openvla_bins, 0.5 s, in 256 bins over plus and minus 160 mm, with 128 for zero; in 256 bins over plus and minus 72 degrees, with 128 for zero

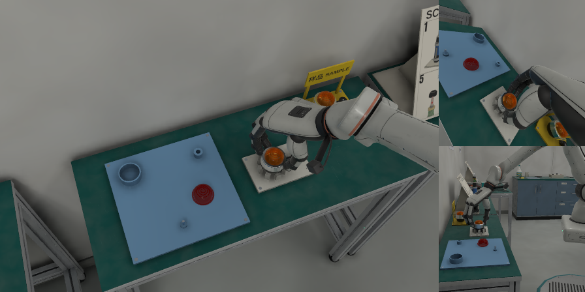R 132 22 973, -5 54 84, -73 -59 34, 50, tips 20 31 176, 34 103 178, 8 101 177, -14 58 82, -31 59 73. Camera 880, 4 -53 -84

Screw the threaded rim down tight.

129 129 128 126 147 158 66 128 128 128 128 128 128 128 128 128 127 130 127 128 128 128
